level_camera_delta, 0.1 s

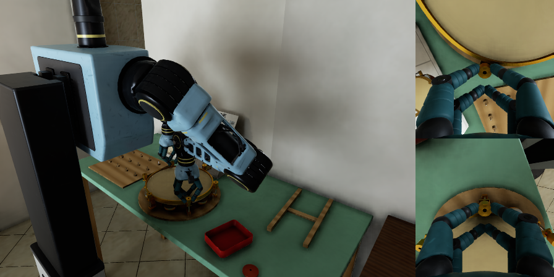R -73 572 843, 0 100 0, -97 0 -26, 14, tips 19 -15 130, 19 15 131, -19 5 127, -19 -5 127. L -170 571 1122, 0 100 0, -81 1 -58, 13, tips 20 15 130, 19 -15 131, -19 -6 127, -19 6 127. Base. Camera 651, 0 38 92, 100 0 0

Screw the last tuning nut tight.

R504499500500530500486t500516493i500474487m500485491r500516491 L499500502500500500488t499489495i501519491m500508496r500492496 B500500500
